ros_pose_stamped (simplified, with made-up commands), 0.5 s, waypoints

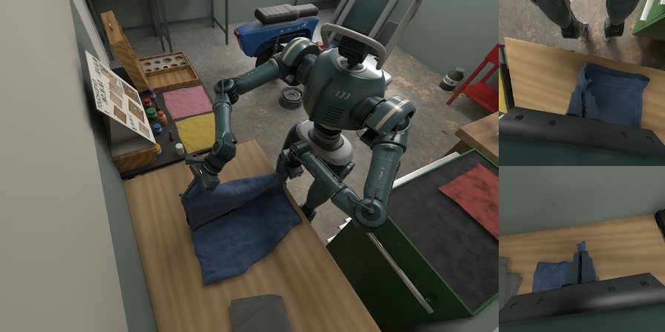R 662 -57 1052, 67 -7 -74, -10 -100 0, 3. L 272 36 964, -6 -20 -98, 24 95 -21, 4. Base. Camera 801 385 1818, -40 -44 -80, -79 61 7
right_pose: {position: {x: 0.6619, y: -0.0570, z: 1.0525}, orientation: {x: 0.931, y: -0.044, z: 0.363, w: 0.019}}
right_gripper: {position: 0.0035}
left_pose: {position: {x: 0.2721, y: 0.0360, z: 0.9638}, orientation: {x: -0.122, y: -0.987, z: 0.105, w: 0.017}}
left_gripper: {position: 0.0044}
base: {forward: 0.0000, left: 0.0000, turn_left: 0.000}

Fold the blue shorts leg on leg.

right_pose: {position: {x: 0.6642, y: -0.0702, z: 1.0523}, orientation: {x: 0.930, y: -0.051, z: 0.363, w: 0.021}}
right_gripper: {position: 0.0047}
left_pose: {position: {x: 0.2765, y: 0.0293, z: 0.9635}, orientation: {x: -0.121, y: -0.987, z: 0.106, w: 0.017}}
left_gripper: {position: 0.0000}
base: {forward: -0.0039, left: 0.0016, turn_left: 0.014}
